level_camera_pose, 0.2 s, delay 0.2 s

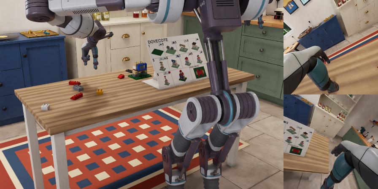R 651 242 1797, 0 100 0, -26 0 97, 119, tips 21 -14 152, 30 130 154, 6 130 155. L -307 478 1772, 0 100 2, 68 1 -73, 56, tips 22 -5 153, 22 -110 154, 9 -54 93. Base. Camera 594, 0 35 94, 100 0 0
R663561699500600500474500597119t500500500i500500500m500500500 L423619693500600502568501427056t500500500i500500500m500500500 B500500500

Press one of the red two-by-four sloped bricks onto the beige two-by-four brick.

L403623685499600501593501463057
